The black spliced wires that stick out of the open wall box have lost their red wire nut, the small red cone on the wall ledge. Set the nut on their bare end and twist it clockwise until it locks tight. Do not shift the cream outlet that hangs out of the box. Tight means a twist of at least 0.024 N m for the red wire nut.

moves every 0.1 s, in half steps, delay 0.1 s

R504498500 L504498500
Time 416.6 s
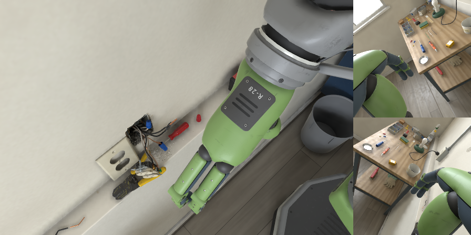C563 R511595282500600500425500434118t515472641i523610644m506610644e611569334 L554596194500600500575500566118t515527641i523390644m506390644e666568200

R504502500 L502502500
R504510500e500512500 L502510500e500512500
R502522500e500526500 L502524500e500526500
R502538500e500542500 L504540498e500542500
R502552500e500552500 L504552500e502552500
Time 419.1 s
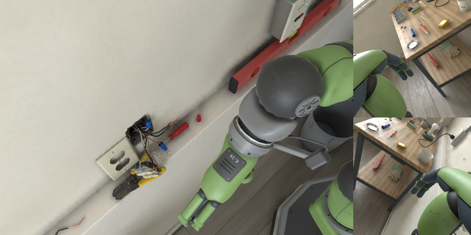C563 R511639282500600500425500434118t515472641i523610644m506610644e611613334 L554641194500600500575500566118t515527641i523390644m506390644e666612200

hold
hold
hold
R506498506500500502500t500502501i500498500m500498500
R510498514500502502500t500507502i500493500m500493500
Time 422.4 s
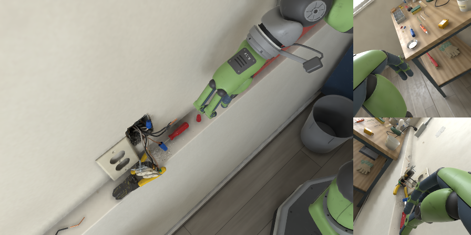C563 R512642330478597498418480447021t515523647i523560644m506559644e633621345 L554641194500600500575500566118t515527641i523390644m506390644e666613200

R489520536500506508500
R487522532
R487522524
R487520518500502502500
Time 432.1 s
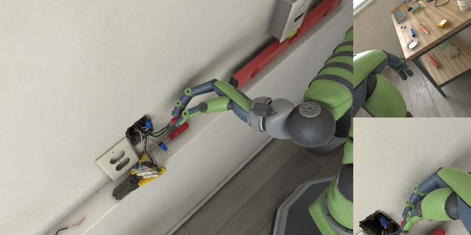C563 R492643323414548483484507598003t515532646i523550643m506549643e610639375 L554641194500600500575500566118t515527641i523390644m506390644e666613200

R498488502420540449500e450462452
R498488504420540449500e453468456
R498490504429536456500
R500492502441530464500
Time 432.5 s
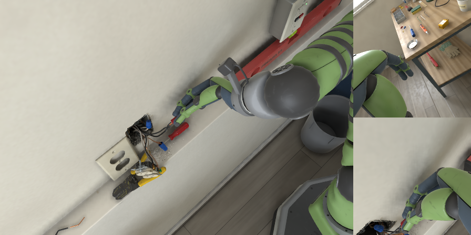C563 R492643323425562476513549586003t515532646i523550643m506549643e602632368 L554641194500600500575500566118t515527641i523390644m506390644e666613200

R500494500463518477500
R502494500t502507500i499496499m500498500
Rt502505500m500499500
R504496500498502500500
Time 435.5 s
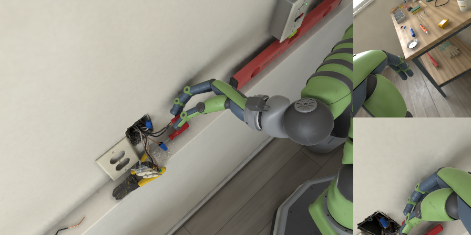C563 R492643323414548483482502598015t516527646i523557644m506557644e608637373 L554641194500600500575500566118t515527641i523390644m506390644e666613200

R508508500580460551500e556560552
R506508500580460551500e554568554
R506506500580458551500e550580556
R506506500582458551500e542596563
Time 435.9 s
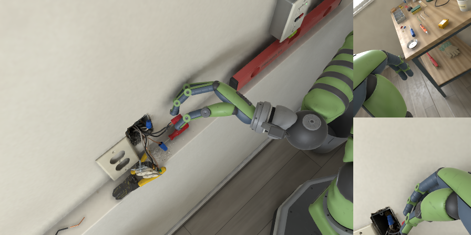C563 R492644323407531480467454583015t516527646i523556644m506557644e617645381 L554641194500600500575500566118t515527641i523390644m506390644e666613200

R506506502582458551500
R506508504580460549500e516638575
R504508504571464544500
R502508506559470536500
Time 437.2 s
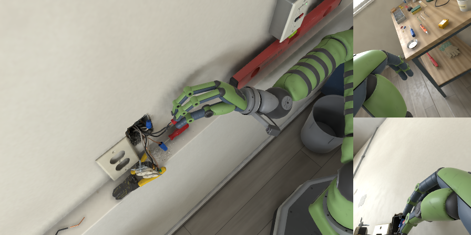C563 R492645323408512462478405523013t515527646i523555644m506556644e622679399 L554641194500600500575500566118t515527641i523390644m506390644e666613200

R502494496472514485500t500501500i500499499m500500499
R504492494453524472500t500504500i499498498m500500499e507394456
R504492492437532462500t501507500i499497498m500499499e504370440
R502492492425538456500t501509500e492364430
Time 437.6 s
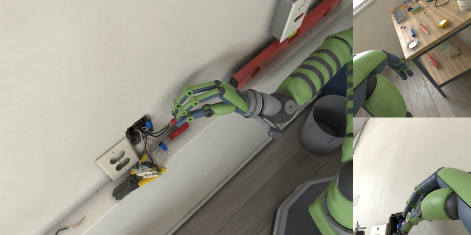C563 R492644324407513466474410536007t514530646i523551643m506553643e622671396 L554641194500600500575500566118t515527641i523390644m506390644e666613200

R500494492422540451500t501509500i499496499m500498499e478374427
R500492492420542449500t501509500m500497499e466390431
R500492494420542449500i499496498e456406437
R500492492420542449500t501510499i499495498e448420442
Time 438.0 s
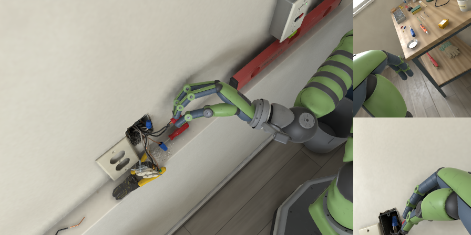C563 R492643324406525477467441574005t514531647i522550643m506553643e620652385 L554641194500600500575500566118t515527641i523390644m506390644e666613200

R500492492418540449500e444432446
R498492494418540449500e442440448
R498492496418540449500e444448450
R498492498420540449500t501507500i500496499e446452450
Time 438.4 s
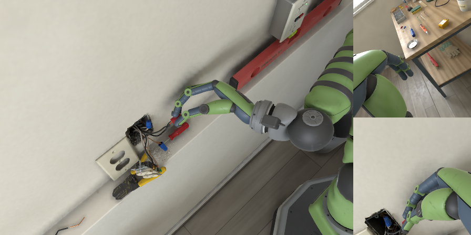C563 R492643323411541483476489596004t514532646i522550643m506553643e612640377 L554641194500600500575500566118t515527641i523390644m506390644e666613200

R496492498420540449500t502508500i499495498e448458452
R496492500420540449500t501507500i499496498
R496494502420538451500
R498494502429534458500t501509500i499495498m499496499
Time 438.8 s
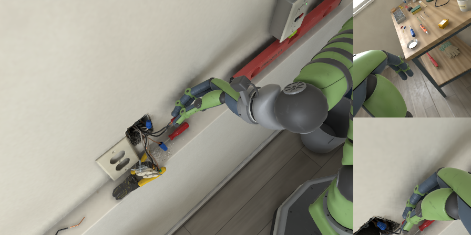C563 R491643323420557480501535593004t515532646i523550643m506553643e603633369 L554641194500600500575500566118t515527641i523390644m506390644e666613200

R498494502441528464500
R500494500463518477500
R500496500480510487500
Rt501506499i500496498
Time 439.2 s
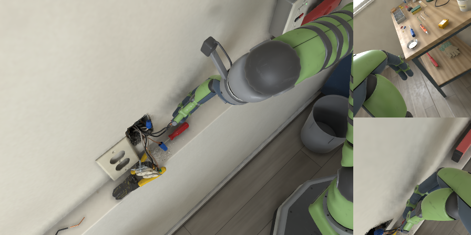C563 R491643323429564471526562574004t514532647i523550643m505552644e598630364 L554641194500600500575500566118t515527641i523390644m506390644e666613200

hold
hold
Rt501506500i499497499
Rt500503500i499498500m500498499
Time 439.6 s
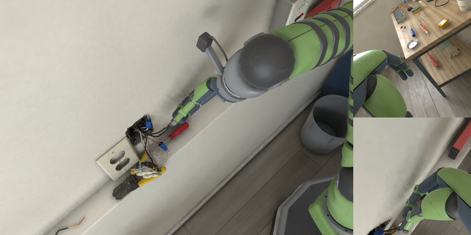C563 R491643323430565470529564571003t515532646i523550643m505552644e598629364 L554641194500600500575500566118t515527641i523390644m506390644e666613200

R504498498502498502500t499500500i500501500m500499500
R504498498510496506500t500499500m500501500
R504498496520490511500t500498500i500502499m500502500
R506500496535484521500t500497501i500502500m500503500
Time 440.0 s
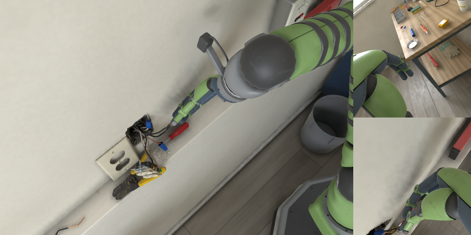C563 R491643323430565470528563572005t514531646i523551643m505553644e598630364 L554641194500600500575500566118t515527641i523390644m506390644e666613200

R508502496553474532500t500497500i500503500m500503500
R508504494569466542500t500497500i500503500m500503500e537526537
R510506494577462547500t500497500i500502500m500501500e543534543
R510506494580460549500e545538545
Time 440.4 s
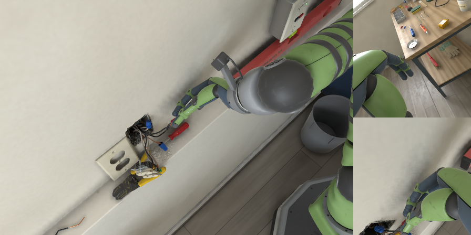C563 R491643323424560477510546588012t514528646i523554643m505556644e602631367 L554641194500600500575500566118t515527641i523390644m506390644e666613200

R510506494580460551500i500501501e551540546
R510506494582460551500e555544546
R508506498580460551500e556548548
R508506498582460551500m501500500e558554548
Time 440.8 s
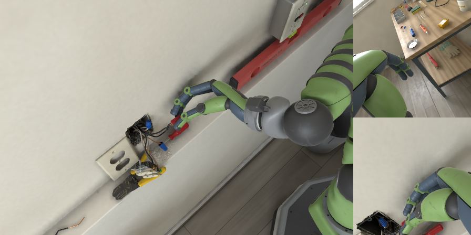C563 R492644323413547483482503598015t514526646i523556644m505557644e609638374 L554641194500600500575500566118t515527641i523390644m506390644e666613200

R506506500580460549500e556562552
R508508500582458549500
R506508502580458549500e546588560
R506508502582458551500e538604567
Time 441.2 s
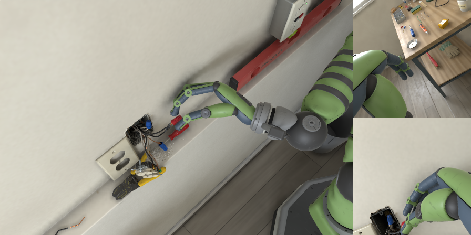C563 R492644323407530481468454583015t514526647i523556644m506557644e618647382 L554641194500600500575500566118t515527641i523390644m506390644e666613200

R506506504580458551500e522628573
R504506504576462549500
R504506504567468542500
R502506504549476530500
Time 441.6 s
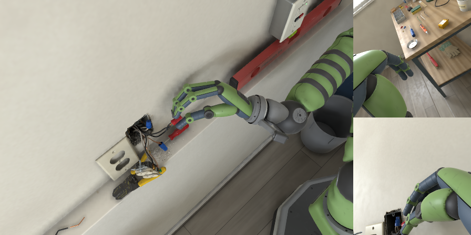C563 R492644323406516469471416546015t514526647i523556644m506557644e623664392 L554641194500600500575500566118t515527641i523390644m506390644e666613200

R500504502529486517500
hold
hold
hold
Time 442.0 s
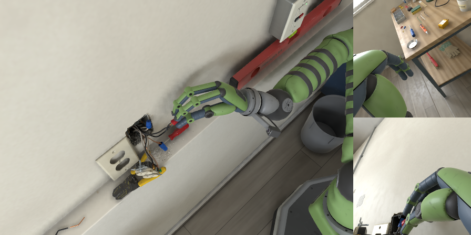C563 R492645324408511463479405524015t514526647i523556644m506557644e622677398 L554641194500600500575500566118t515527641i523390644m506390644e666613200

hold
R502496500t501502500i500497500m500496500
R502496500498500500500t501505500i500495500m500494500
R502494498488504494500i500495500m500494500
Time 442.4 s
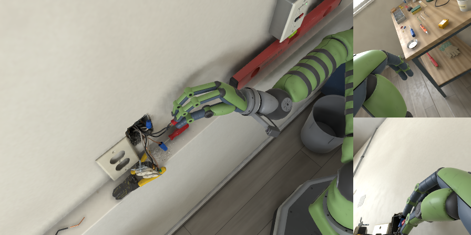C563 R492645324408511462479405524012t515527647i523554644m506554644e622678398 L554641194500600500575500566118t515527641i523390644m506390644e666613200

R502494496474512485500t500504499i500496500
R502492492453522472500t500501500i499499499m500499499e507396456
R502492492437532462500t500506500i499498498m500499498e502370438
R502492492427538456500t501508500i499497498m499498498e492366428
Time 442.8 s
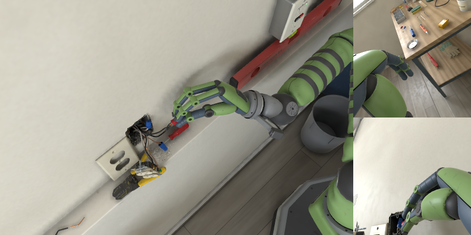C563 R492644323407514466473412540006t515529646i523550643m506551644e623670395 L554641194500600500575500566118t515527641i523390644m506390644e666613200

R502494492424540451500t501510500i499496499e482376425
R500494492422540451500t501510500i499496499m500497499e470392429
R500492494422542449500t501510499i499495498m500496498e460408437
R500492494420542449500i499494498e450422440
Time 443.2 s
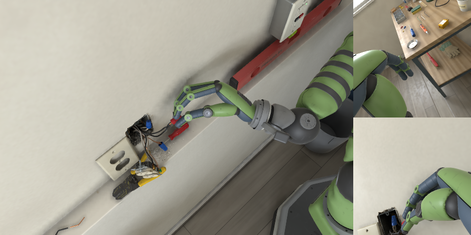C563 R492644323406526478466445577004t515531646i523550643m506551644e621651385 L554641194500600500575500566118t515527641i523390644m506390644e666613200

R500492494420542449500m500496499e446432444
R498492494418540449500t501510500i499495498e444440448
R498492494420540449500e444446450
R498492496420540449500e444454452
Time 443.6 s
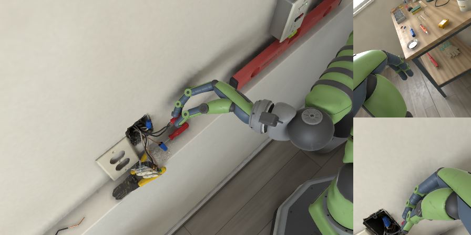C563 R492643324411543483478493597003t515531646i523549643m506551644e614640376 L554641194500600500575500566118t515527641i523390644m506390644e666613200

R496492498420540449500
R496492500418540449500
R496492502420538451500
R496494502427534456500
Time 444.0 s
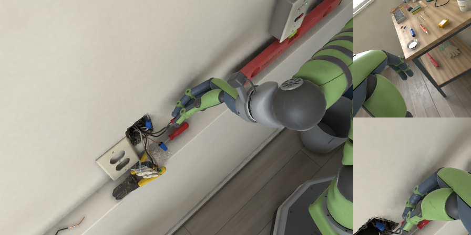C563 R492643323421558479504539592003t515532646i523549643m506551644e605633368 L554641194500600500575500566118t515527641i523390644m506390644e666613200

R498494502439530462500
R498494500461520475500
hold
R502498498492504496500t501507500
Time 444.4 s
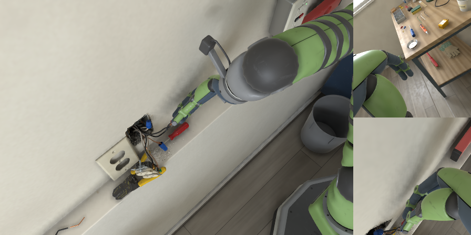C563 R491643323430565471527563573003t515532646i523549643m506551644e599629363 L554641194500600500575500566118t515527641i523390644m506390644e666613200

R502498498t501505499i499496498m500497498
hold
Rt501506500i499497499
Rt501503500i500498499m500498499
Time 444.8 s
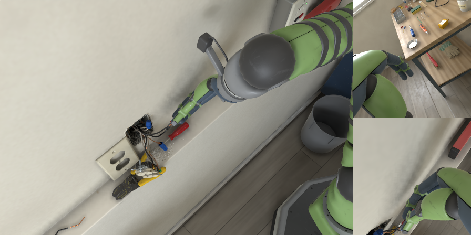C563 R491643323430565470529564571004t515532646i523549643m506551644e599629362 L554641194500600500575500566118t515527641i523390644m506390644e666613200

R502498500502498502500t500499500i500499500m500499500
R504498498508496504500t500499500i500501500m500501500
R504498498518492511500t500498500m500502500
R506500496533484519500t500498501i500502500m500502500
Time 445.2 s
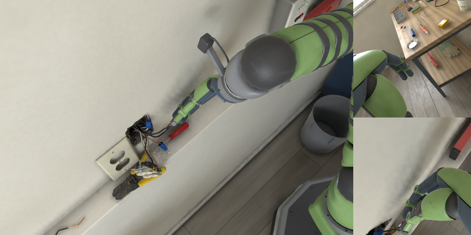C563 R491643323430565470527563573006t515530646i523551643m506552644e599629363 L554641194500600500575500566118t515527641i523390644m506390644e666613200

R506502496553474532500t500497501i500502500m500503500e525518529
R508502494569466542500t500496500i500504500m500504500
R508504494577462547500i500503500m500503500
R510504492580460551500m500501500
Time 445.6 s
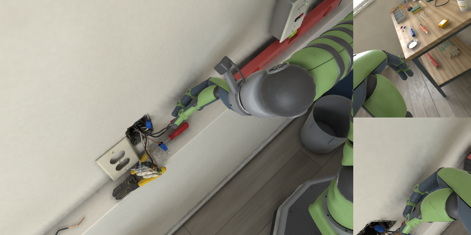C563 R491643323423559478506542590014t515526647i523554643m506556644e602631366 L554641194500600500575500566118t515527641i523390644m506390644e666613200

R510504494580460551500i500501500m500501500e553538544
R510506494580460551500i500501500m500500499e555544546
R508506498580460551500e554550548
R508506498580460551500e556554548
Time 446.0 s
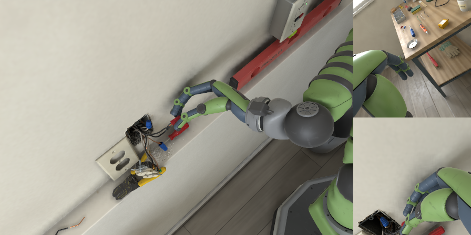C563 R492644323412545483480497598016t515525646i523556643m506557644e611636373 L554641194500600500575500566118t515527641i523390644m506390644e666613200

R508506500582460551500e556560550
R508508500580460549500e552568552
R506508500580460549500e544580557
R506508502578460549500e534596563
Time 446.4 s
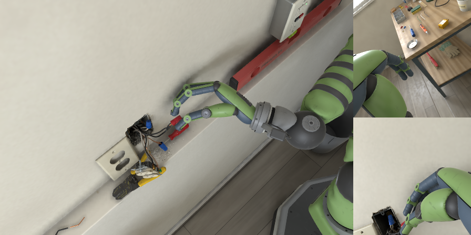C563 R492644323406529479467449580016t515525646i523556643m506557643e619645380 L554641194500600500575500566118t515527641i523390644m506390644e666613200

R504506502578460549500e522616573
R504506504575462546500
R504506504567466540500
R502506504555474534500
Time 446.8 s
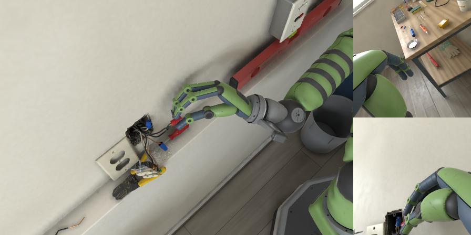C563 R492644323406515468471415544016t515525646i523556643m506557643e624661391 L554641194500600500575500566118t515527641i523390644m506390644e666613200

R502504504535484521500
R500500502
R500498500506496504500
hold
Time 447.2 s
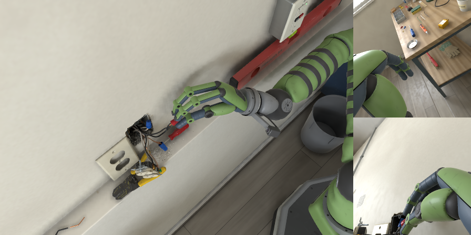C563 R492645324408511462479405524016t515525646i523556643m506557643e623676397 L554641194500600500575500566118t515527641i523390644m506390644e666613200

hold
Rt500501500m500499500
R502496500498502498500t500505499i500496500m500495500
R502496498488506492500
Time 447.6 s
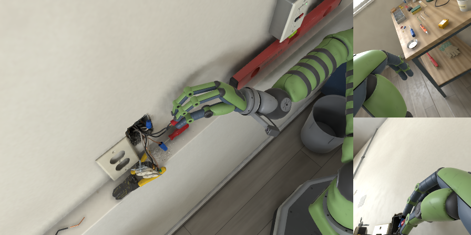C563 R492645324408511462479405523015t515526646i523556643m506556643e622677398 L554641194500600500575500566118t515527641i523390644m506390644e666613200

R504494496474514485500t500505499i500496500m500495500e509436474
R504492492455522472500t500502500i499500500m500501500
R502492492439530464500t500505500i499498499m500500499e504376438
R502492492429536458500t501509500i499495498m500498499e496370426
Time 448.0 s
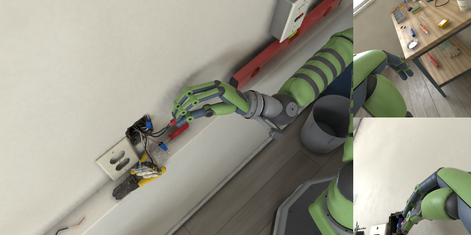C563 R492644324407514466473412539007t515531646i523553644m506553644e624669394 L554641194500600500575500566118t515527641i523390644m506390644e666613200

R500494492423540453500t501510500m500497499e482380425
R500494492422542451500t501511500i499494498m500496499e472394429
R500494492422542449500t501511499e460410435
R500492494420542449500e452424440
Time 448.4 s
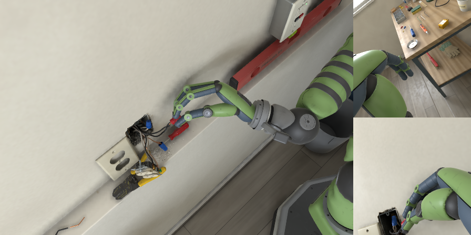C563 R492644323406526478467445576004t514532646i523551643m506551643e622650383 L554641194500600500575500566118t515527641i523390644m506390644e666613200

R498492494420540449500e446434446
R498492494418540449500e444442448
R498492496418540449500e442448450
R496492498418540449500e442454452
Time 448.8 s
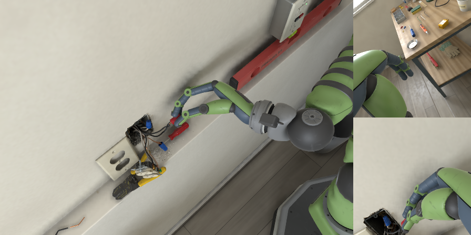C563 R492643323411543483477492597003t515533646i523551643m506551644e615639375 L554641194500600500575500566118t515527641i523390644m506390644e666613200

R496490500420540449500e443458454
R496492502420540449500e445462454
R494492502420540449500e447468456
R496492502427536456500
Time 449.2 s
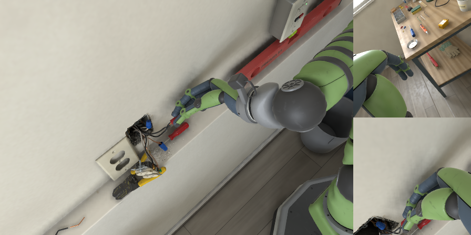C563 R492643323421558479503538592003t514533646i523551643m506552644e606632368 L554641194500600500575500566118t515527641i523390644m506390644e666613200

R496494502437530462500
R498494502457522475500
hold
hold
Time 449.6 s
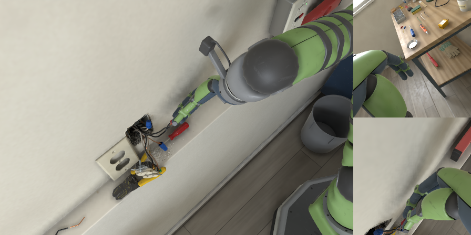C563 R491643323430565471527563573003t514533646i523551643m506552644e600628362 L554641194500600500575500566118t515527641i523390644m506390644e666613200

Rt502509500
hold
hold
R502498498502498502500t501505500i499497499m500498499
